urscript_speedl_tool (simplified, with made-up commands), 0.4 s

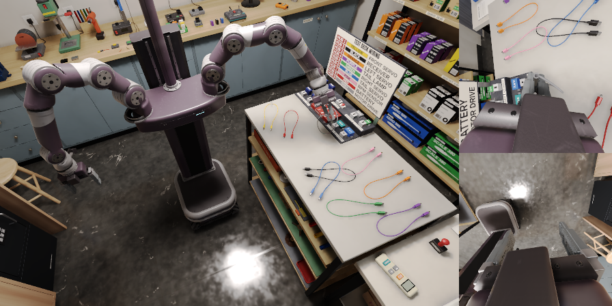R -687 857 550, 0 100 0, -93 0 -38, 94. L 412 822 847, 36 76 -55, -90 43 0, 10. Base. Camera 978, -6 78 63, 100 8 0

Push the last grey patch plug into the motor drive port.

right: speedl(in_tool([0.000, 0.000, 0.000, 0.00, 0.00, 0.00]), a=5)
right: rq_move(0)
left: speedl(in_tool([-0.080, -0.053, -0.012, 0.21, -0.27, -1.24]), a=5)
left: rq_move(254)
set_base([0.000, 0.000, 0.000])
